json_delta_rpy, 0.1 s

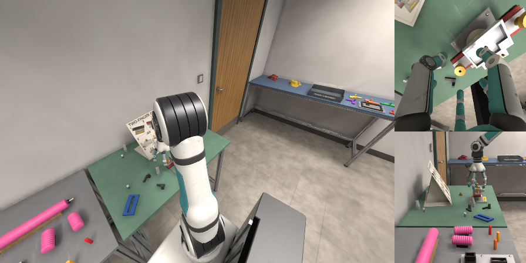R 466 -200 138, 0 1 -100, -98 20 0, 91, tips 0 -55 153, 60 -19 153, 32 44 153, -31 43 153, -63 -20 153. Base. Camera -7 117 771, 47 -63 -63, -80 -60 0

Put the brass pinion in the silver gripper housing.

{"arm": {"grip": 1.00, "thumb": {"thumb_x": 0.0, "thumb_y": -3.6, "thumb_z": -1.1}, "index": {"index_x": 2.0, "index_y": -0.8, "index_z": -1.6}, "middle": {"middle_x": 1.7, "middle_y": 2.4, "middle_z": -1.2}, "ring": {"ring_x": -1.7, "ring_y": 2.6, "ring_z": -1.4}, "little": {"little_x": -3.0, "little_y": -1.2, "little_z": -2.1}}}
